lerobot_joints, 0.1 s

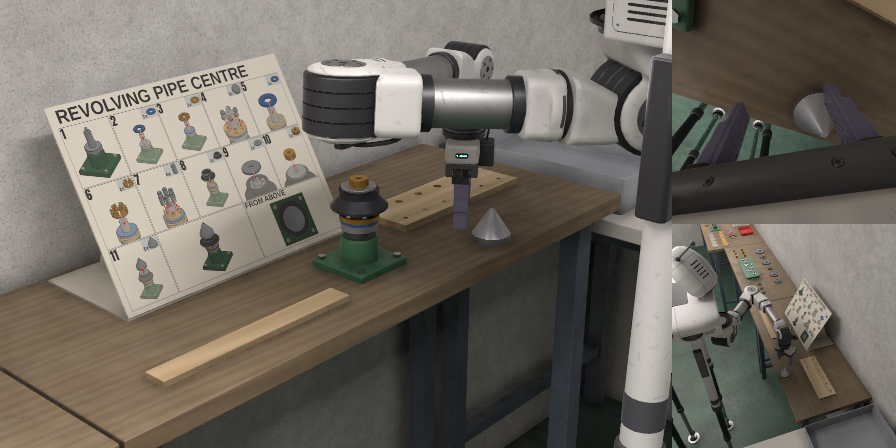R joints -57 94 94 138 91 84 63, 556 -70 918, 1 -1 -100, 58 -82 1, 73. Torso joints 675. Base. Camera -402 1193 1524, 65 -67 -37, -72 -69 -2
{"j1.pos": -56.6, "j2.pos": 94.0, "j3.pos": 94.3, "j4.pos": 138.3, "j5.pos": 91.0, "j6.pos": 83.7, "j7.pos": 63.2, "grip.pos": 66, "t1.pos": 674.9, "forward.pos": 0.0, "left.pos": 0.0, "turn_left.pos": 0.0}

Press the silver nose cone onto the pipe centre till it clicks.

{"j1.pos": -50.1, "j2.pos": 94.2, "j3.pos": 93.7, "j4.pos": 138.3, "j5.pos": 90.1, "j6.pos": 84.2, "j7.pos": 57.2, "grip.pos": 66, "t1.pos": 674.9, "forward.pos": -0.1, "left.pos": 0.1, "turn_left.pos": 0.0}
